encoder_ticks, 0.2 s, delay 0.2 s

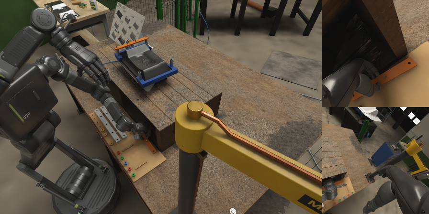R joints 130 2 -80 71 -90 101 -111, 432 71 638, -1 0 -100, 100 0 -1, 96, tips 15 -12 123, 21 106 124, 4 106 125, -13 107 122, -28 104 102. L joints 28 27 -47 85 1 -89 93, 483 260 19, 0 -1 -100, -58 -81 1, 15, tips 15 -31 123, 23 -61 125, 6 -62 124, -10 -42 57, -22 -41 51. Torso joints 378. Base. Camera 885 -399 1090, -27 63 -73, 94 33 -5
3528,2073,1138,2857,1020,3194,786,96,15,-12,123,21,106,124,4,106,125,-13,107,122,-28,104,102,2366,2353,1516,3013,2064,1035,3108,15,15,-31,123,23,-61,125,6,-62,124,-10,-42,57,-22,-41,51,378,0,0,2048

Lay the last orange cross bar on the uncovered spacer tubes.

3528,2074,1138,2859,1020,3194,786,96,15,-12,123,21,106,124,4,106,125,-13,107,122,-28,104,102,2403,2308,1512,2983,2055,1010,3098,0,17,-53,116,22,-52,122,6,-53,121,-11,-43,56,-22,-41,52,378,0,0,2048
